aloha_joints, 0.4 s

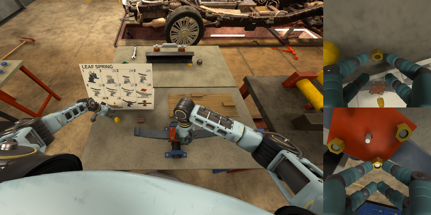R joints 46 20 -77 96 57 -105 119, 339 -66 162, -21 -21 -95, 69 -72 1, 11, tips 18 -13 130, 19 14 130, -19 6 128, -19 -6 127. L joints 24 51 -50 53 -96 36 56, 478 465 22, 34 -12 -93, 31 95 0, 25, tips 18 21 131, 19 -21 131, -19 -20 131, -19 21 131. Torso joints 892. Base. Head 12 57. Camera 122 16 775, 53 11 -84, 20 -98 0
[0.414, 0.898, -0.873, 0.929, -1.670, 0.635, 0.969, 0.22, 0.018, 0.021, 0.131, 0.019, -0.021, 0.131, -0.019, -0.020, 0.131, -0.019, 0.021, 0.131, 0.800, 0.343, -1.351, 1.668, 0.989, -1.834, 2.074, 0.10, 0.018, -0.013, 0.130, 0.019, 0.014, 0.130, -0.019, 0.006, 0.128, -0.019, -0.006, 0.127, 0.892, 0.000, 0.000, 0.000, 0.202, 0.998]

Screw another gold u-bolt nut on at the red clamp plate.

[0.417, 0.884, -0.874, 0.907, -1.670, 0.630, 0.959, 0.21, 0.018, 0.019, 0.131, 0.019, -0.018, 0.131, -0.019, -0.018, 0.131, -0.019, 0.018, 0.131, 0.799, 0.343, -1.353, 1.664, 0.988, -1.833, 2.073, 0.00, 0.018, -0.007, 0.128, 0.021, 0.004, 0.126, -0.019, 0.003, 0.127, -0.019, -0.003, 0.126, 0.892, 0.000, 0.000, 0.000, 0.199, 0.998]
